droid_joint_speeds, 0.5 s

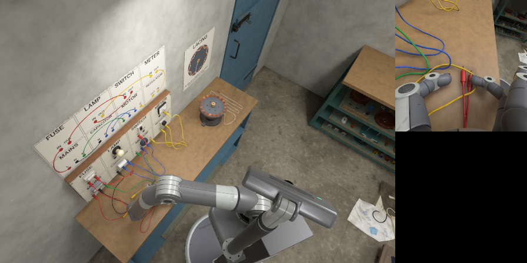R joints -64 71 1 88 152 -77 82, 422 318 836, 44 -66 -61, -75 -64 15, 38, tips 0 -32 158, 30 123 159, 0 30 159, -30 122 159. Torso joints 886. Base. Camera -119 443 2381, 47 -26 -85, -38 -92 7

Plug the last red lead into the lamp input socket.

[-0.01, 0.00, 0.00, 0.04, -0.01, 0.02, 0.02, 0.69, 0.000, 0.000, 0.000, 0.000, 0.000, 0.000, 0.000, 0.003, 0.000, 0.000, 0.000, 0.000, 0.000, 0.000, 0.000, 0.000]
